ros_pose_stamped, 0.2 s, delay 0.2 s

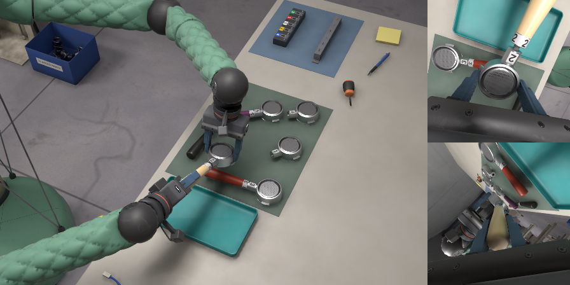R 905 115 165, -1 94 -34, -50 -30 -81, 29. L 905 257 126, 0 -21 -98, -98 -20 5, 69. Camera 1434 -529 1291, -37 53 -77, 84 54 -3
right_pose: {position: {x: 0.9050, y: 0.1146, z: 0.1652}, orientation: {x: -0.792, y: 0.211, z: 0.150, w: 0.552}}
right_gripper: {position: 0.0291}
left_pose: {position: {x: 0.9050, y: 0.2571, z: 0.1258}, orientation: {x: 0.771, y: -0.628, z: 0.066, w: 0.083}}
left_gripper: {position: 0.0690}

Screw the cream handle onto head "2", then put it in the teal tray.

right_pose: {position: {x: 0.9044, y: 0.1146, z: 0.1648}, orientation: {x: -0.610, y: 0.546, z: 0.387, w: 0.424}}
right_gripper: {position: 0.0190}
left_pose: {position: {x: 0.9050, y: 0.2570, z: 0.1273}, orientation: {x: 0.769, y: -0.630, z: 0.068, w: 0.085}}
left_gripper: {position: 0.0590}
